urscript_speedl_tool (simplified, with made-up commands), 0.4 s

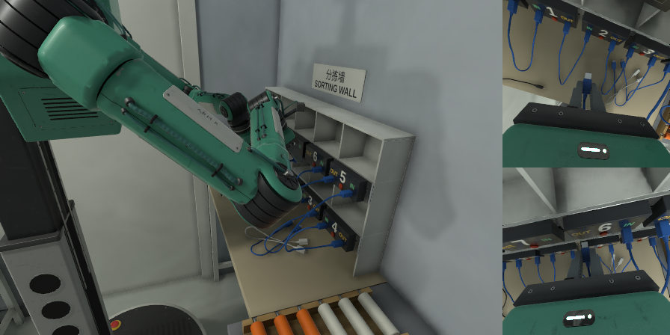R 151 334 812, 56 81 16, 28 0 -96, 15. L 13 377 894, 32 94 14, 43 -1 -90, 15. Base. Camera 605, 0 42 91, 100 -1 0

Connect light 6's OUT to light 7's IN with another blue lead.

right: speedl(in_tool([0.012, -0.005, 0.012, -0.01, 0.01, -0.03]), a=5)
right: rq_move(255)
left: speedl(in_tool([0.000, 0.000, 0.000, 0.00, 0.00, 0.00]), a=5)
left: rq_move(255)
set_base([0.000, 0.000, 0.000])
